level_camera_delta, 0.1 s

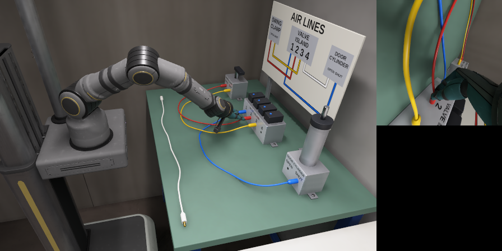R 222 610 918, 85 51 9, -21 18 96, 0, tips 12 33 106, 14 46 106, 5 37 59. Base. Camera 655, 0 58 82, 100 0 0

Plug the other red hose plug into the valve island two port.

R505499500500500499500t501514496i502488495m500500501 B500500500
